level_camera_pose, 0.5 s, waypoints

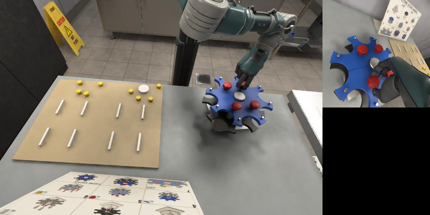R 358 456 464, 6 100 5, -68 8 -73, 22, tips 5 27 123, 27 65 125, 4 65 125, -10 43 56, -22 42 51. Base. Camera 611, 3 81 59, 100 -4 0
R589614366506600505432508427022t500500500i500500500m500500500r500500500l500500500 B500500500

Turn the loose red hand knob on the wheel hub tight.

R589608366506600506432508427037t501491500i499507500m502511500r500499501l500500501
